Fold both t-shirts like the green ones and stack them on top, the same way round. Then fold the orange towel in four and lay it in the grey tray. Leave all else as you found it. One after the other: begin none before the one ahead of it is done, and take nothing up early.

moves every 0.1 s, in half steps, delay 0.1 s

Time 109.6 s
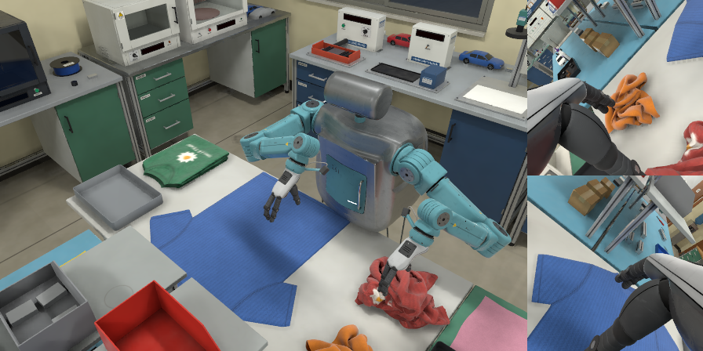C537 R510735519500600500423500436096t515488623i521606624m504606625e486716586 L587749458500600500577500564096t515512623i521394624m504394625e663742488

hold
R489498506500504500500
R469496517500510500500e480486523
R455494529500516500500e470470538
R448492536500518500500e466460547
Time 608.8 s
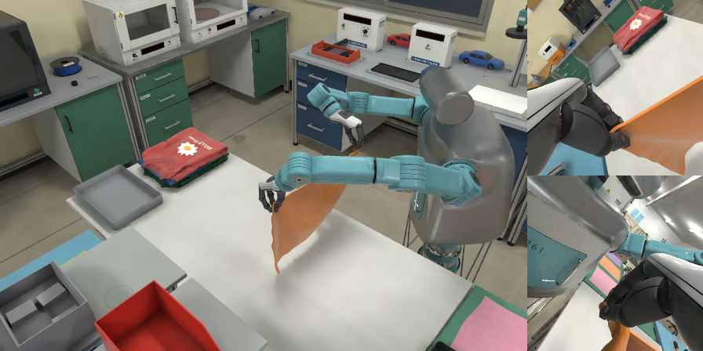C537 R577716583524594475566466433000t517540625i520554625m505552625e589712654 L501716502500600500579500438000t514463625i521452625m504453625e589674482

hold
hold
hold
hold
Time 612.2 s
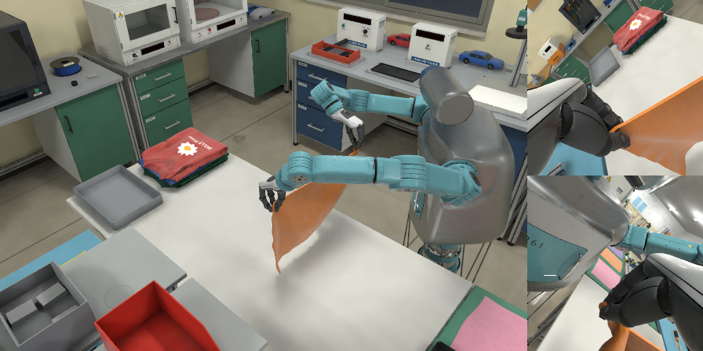C537 R577716583517597480564474428000t517540625i520554625m505552625e589710655 L502716502500600500579500438000t514463625i521452625m504453625e590674482

R503500496520524513500 L503500505
R503498496518526513500 L503500505
R502498498518528513500e510464516 L505498505
R502498498518530511500 L503500505
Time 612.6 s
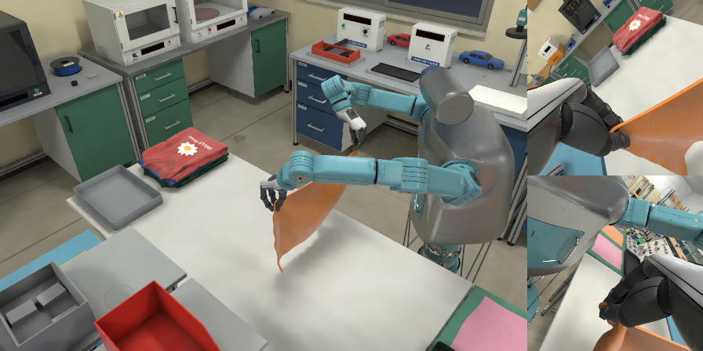C537 R577716583505600493551491414000t517540625i520554625m505552625e591705658 L503716503500600500579500438000t514463625i521452625m504453625e590674481

R502500498513536506500 L502500502
R500500498506542501500
R500500502500550500500
R500500502500554500500e524478540
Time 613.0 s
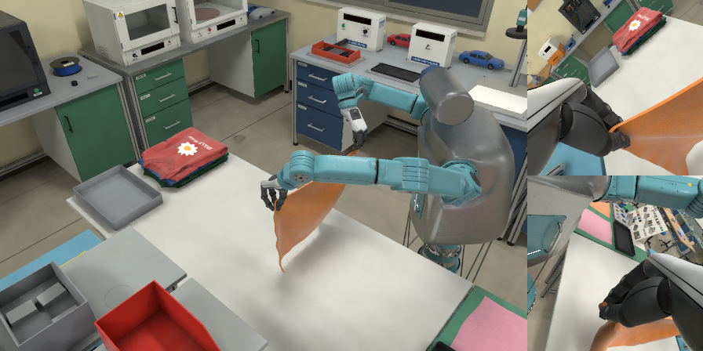C537 R577716583501600501525500403000t517540625i520554625m505552625e594699662 L503716504500600500579500438000t514463625i521452625m504453625e591674480

R502500500500560500500
R502498500500564500500
R500498500498568500500
R500498500498570500500
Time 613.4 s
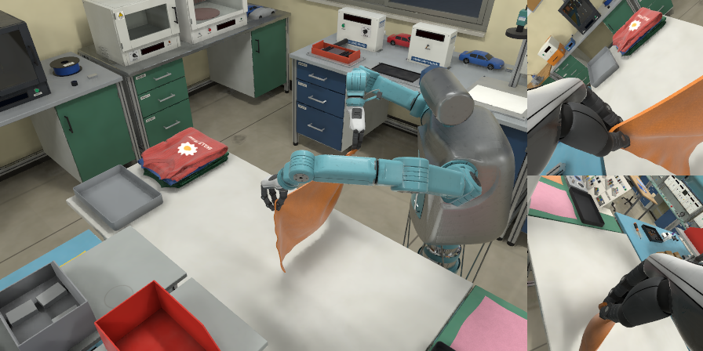C537 R577716583500600501479501402000t517541625i520554625m505552625e599694670 L503716504500600500579500438000t514463625i521452625m504453625e591674480

R500500500500570500500
R500500500500570500500
R500500500500570500500m500490495e522442487
R500498498500570500500
